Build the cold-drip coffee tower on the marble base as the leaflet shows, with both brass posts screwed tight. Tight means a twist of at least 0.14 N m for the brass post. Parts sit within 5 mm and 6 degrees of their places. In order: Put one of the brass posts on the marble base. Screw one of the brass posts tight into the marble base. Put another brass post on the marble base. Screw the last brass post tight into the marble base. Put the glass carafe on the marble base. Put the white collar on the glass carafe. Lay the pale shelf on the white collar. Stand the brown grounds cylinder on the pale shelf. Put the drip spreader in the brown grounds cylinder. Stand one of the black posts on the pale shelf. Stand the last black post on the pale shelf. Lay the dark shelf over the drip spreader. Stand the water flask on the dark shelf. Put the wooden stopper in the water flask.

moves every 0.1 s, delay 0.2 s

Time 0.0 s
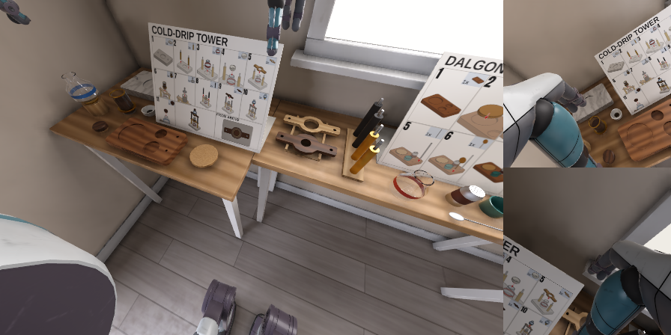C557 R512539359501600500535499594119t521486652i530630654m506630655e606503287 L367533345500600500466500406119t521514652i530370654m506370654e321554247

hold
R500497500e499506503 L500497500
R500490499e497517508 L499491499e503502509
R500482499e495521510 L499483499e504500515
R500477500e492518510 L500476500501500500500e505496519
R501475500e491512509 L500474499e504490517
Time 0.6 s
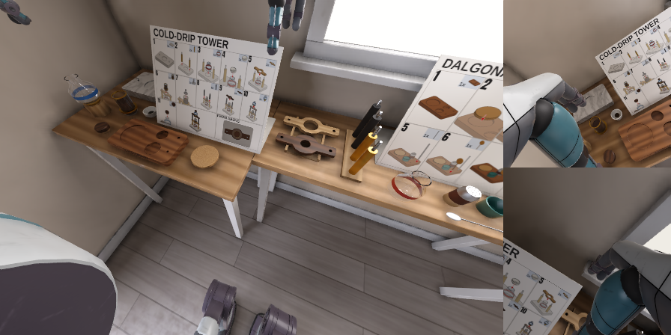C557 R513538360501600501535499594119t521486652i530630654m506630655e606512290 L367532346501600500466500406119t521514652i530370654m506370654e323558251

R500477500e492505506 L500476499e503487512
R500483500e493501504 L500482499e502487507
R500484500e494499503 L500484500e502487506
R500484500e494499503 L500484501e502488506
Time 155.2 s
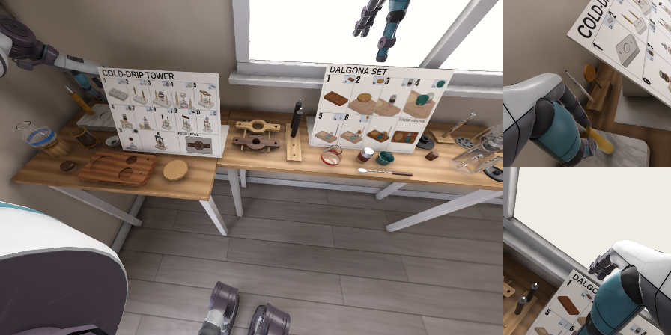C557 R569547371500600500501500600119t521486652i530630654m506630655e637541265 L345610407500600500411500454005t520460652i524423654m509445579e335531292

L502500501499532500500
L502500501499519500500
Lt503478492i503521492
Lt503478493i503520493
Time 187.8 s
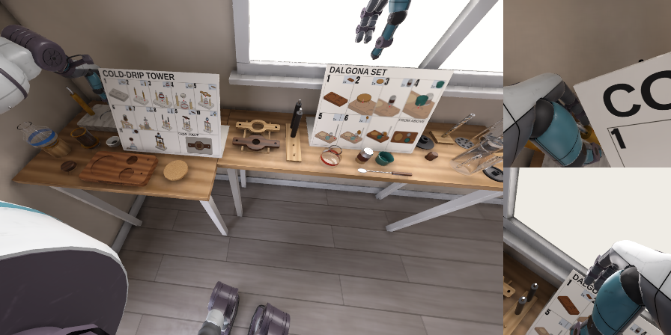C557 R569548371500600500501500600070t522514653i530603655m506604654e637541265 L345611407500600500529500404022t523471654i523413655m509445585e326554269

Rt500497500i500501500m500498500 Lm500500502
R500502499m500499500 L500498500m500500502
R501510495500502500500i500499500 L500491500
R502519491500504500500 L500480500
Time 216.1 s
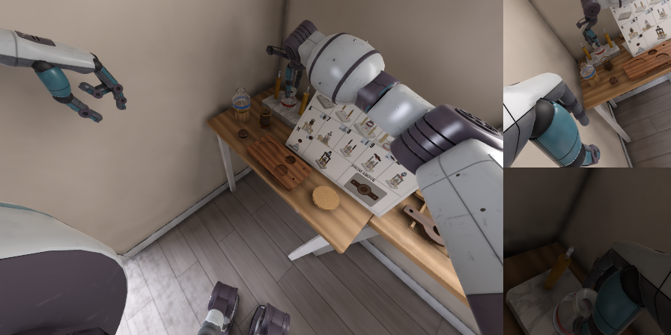C557 R540614429500600501541499591049t521522653i530590655m505591655e586565303 L406570336500600500435500424022t521471654i522413655m509445593e328579247

Rt500494500
Rt500498500
hold
R500495500m500501500
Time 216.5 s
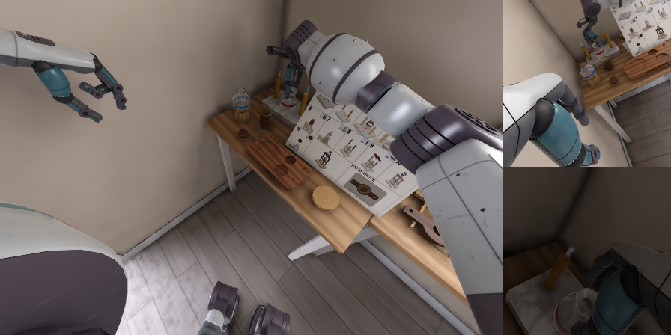C557 R540614429500600501541499591069t521513653i530603655m506602655e586565303 L406570336500600500435500424022t521471654i522413655m509445593e328579246

R500485500
R500478500
R500478500
R500486500
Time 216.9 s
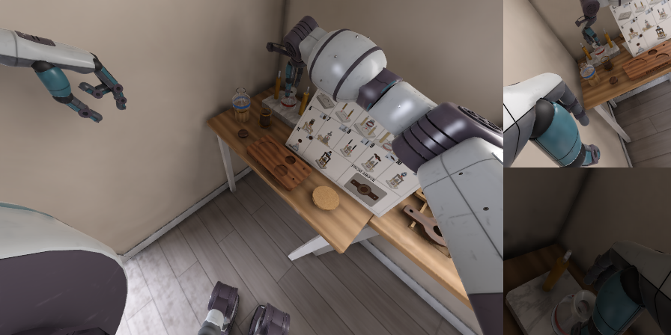C557 R540608429500600501541499591070t521513653i530603655m506603655e586563303 L406570336500600500435500424022t521471654i522413655m509445593e328579247

R500494500
hold
hold
R500491499t500504500i499497500m500496500
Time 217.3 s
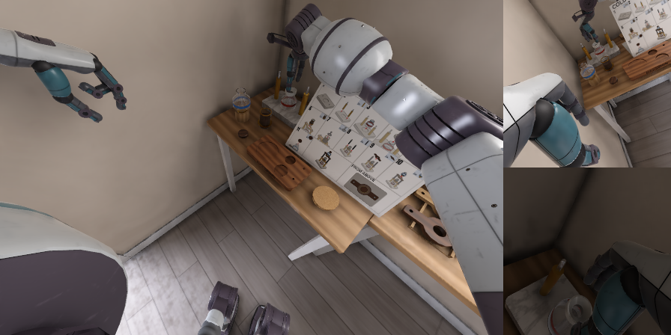C557 R540605429500600501541499591070t521513653i530603655m506603655e586562304 L406570336500600500435500424022t521471654i522413655m509445593e328579246

R499482498t500507500i499494500m500493500
R498471494t500510500i500490500m500490500e505483502
R496466487t500511500i500489500m500489500
R494464474500499499500t500510500i500489500m500489500
R490469462499498500500t500509500i500494500m500495500
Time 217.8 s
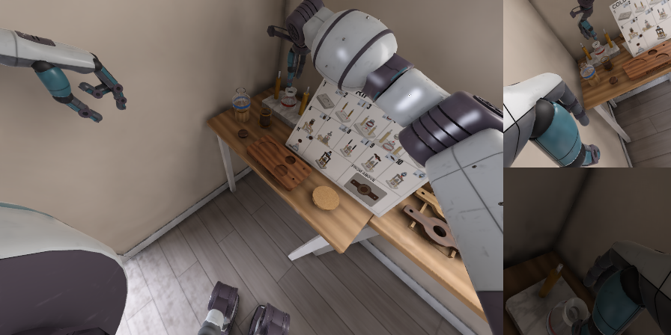C557 R539597427500600501541499591054t521521653i530595655m506595655e589556304 L406570336500600500435500424022t521471654i522413655m509445593e328579246

R487479453499498500500t500502500i500494500m500495500e526499486
R487490448499498500500t500503500m500497500e527503484
R490499445499498500500t500500499m500499500e528506482
R494502444498498500500t500506499i500495499m500498499e527509481
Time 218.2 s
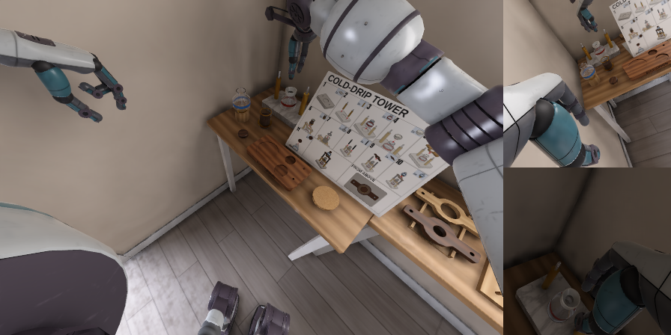C557 R535586411501600502539498592037t521529653i530586655m506586655e599556298 L406570336501600500435500424022t521471654i522413655m509445593e328579246

R501503444498498500500t500502500i500499500m500499500e530507478
R507503444t500502500i500498499m500498500
R515503445498499500500t500506499i500496499m500497500
R521503447498498500500t500499500i500501500m499500500
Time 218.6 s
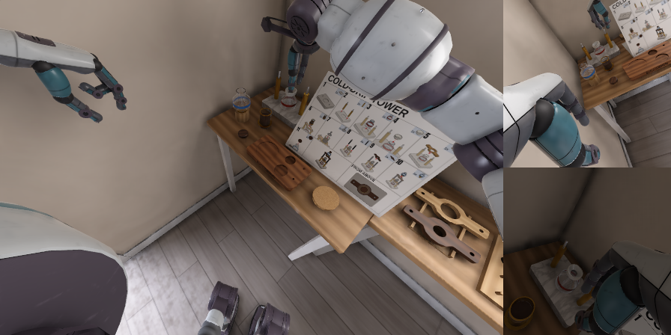C557 R534586388501600502536498593030t522533653i530582655m506584654e612559289 L406570336501600500435501424022t521471654i522413655m509445593e328579246

R527503450m500501500e537504464
R530504452498498500500t500497501e537503461
R533504453e536502458
R535504454i500501500e535502455
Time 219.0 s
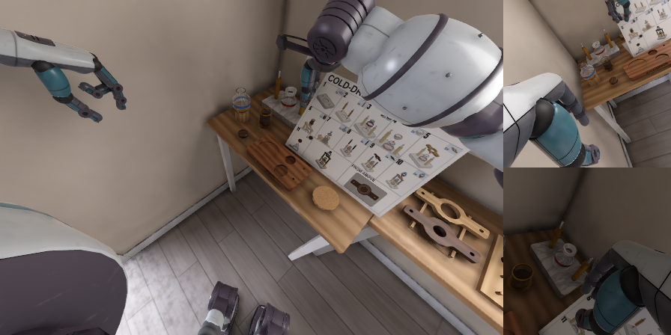C557 R544587365501600502534498594031t521532653i530583655m506584654e626561275 L406570336501600500435501424022t521471654i522413655m509445593e328579246

R536503455499499500500e535499451
R537503456499498500500
R537503456
R536504455498499500500
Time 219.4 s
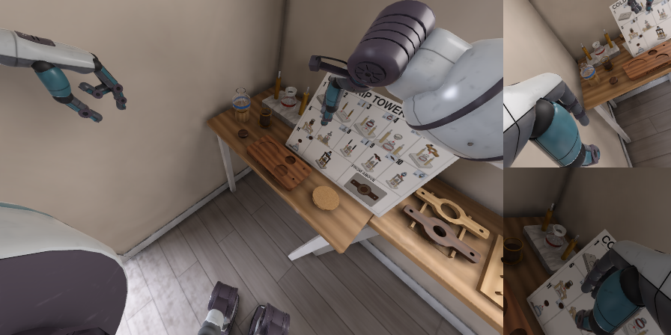C557 R558588346501600502532498595031t521532653i530584655m506584654e641562255 L406570336501600500435501424022t521471654i522413655m509445593e328579246

R536503456499499500500e527493439
R536503456499498500500e525489435
R536503456e522487432
R536503455499498500500
